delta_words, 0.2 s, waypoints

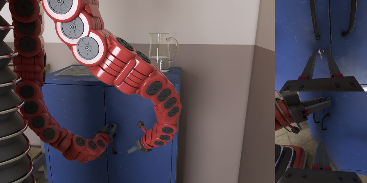R -36 588 1035, -53 64 56, 76 7 64, 0. L -137 518 1161, 19 0 98, -98 -1 19, 33. Camera 1187, 0 27 96, 100 1 0

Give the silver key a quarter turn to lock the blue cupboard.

R right 0 L right 0 tipaway 0 close 32
